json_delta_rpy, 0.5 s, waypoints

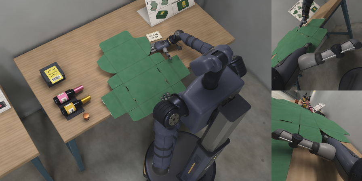R 607 -201 752, 1 30 -95, 44 85 27, 96, tips 122 1 31, 27 144 97, 5 153 102, -18 145 97, -39 125 84. L 224 -16 739, 12 -7 -99, -86 49 -14, 96, tips 122 -1 32, 27 -143 97, 8 -158 97, -18 -148 94, -39 -125 83. Base. Camera -336 769 2502, 39 -34 -86, -60 -80 4

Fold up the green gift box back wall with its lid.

{"right": {"position": {"x": 0.6, "y": 0.4, "z": -0.1}, "thumb": {"thumb_x": 0.1, "thumb_y": 0.3, "thumb_z": 0.2}, "index": {"index_x": 0.0, "index_y": 2.4, "index_z": -4.1}, "middle": {"middle_x": -1.0, "middle_y": 0.0, "middle_z": 1.0}, "ring": {"ring_x": -0.1, "ring_y": -0.2, "ring_z": 0.2}, "little": {"little_x": -0.3, "little_y": 0.8, "little_z": -1.3}}, "left": {"position": {"x": 59.9, "y": -20.2, "z": 30.0}, "rotation": {"roll": -4.1, "pitch": -3.8, "yaw": 3.2}, "thumb": {"thumb_x": 0.0, "thumb_y": 0.1, "thumb_z": 0.0}, "index": {"index_x": -0.4, "index_y": -0.7, "index_z": -0.4}, "middle": {"middle_x": -2.2, "middle_y": 0.6, "middle_z": 0.4}, "ring": {"ring_x": 0.1, "ring_y": 1.6, "ring_z": 1.4}, "little": {"little_x": 0.0, "little_y": -0.1, "little_z": 0.0}}}
